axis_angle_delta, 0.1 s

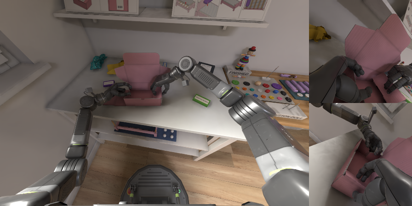R 556 -30 56, 2 12 -99, 1 99 12, 30, tips 15 26 124, 24 71 125, 6 71 125, -10 40 63, -22 39 57. L 562 151 68, 2 -98 -21, -99 1 -13, 36, tips 24 -24 124, 23 -74 125, 10 -76 125, -10 -41 65, -21 -39 59. Base. Head 0 46. Camera 128 -1 514, 61 0 -79, 0 -100 0

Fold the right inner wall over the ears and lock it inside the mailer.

right position: 0.1 -0.1 -0.3; rotation: -0.27 0.82 0.50 1.4; gripper: 1.3; thumb: 0.0 0.4 -0.1; index: 0.0 -0.3 0.0; middle: 0.0 -0.3 0.0; ring: 0.0 0.0 0.0; little: 0.0 0.0 0.0
left position: -0.2 -0.1 -1.4; rotation: -0.03 0.99 -0.12 1.4; gripper: 3.9; thumb: -1.0 0.5 0.0; index: 0.0 0.0 0.0; middle: -0.3 0.2 0.0; ring: 0.0 0.0 -0.1; little: 0.0 0.0 0.0
base: 0.0 0.0 0.0
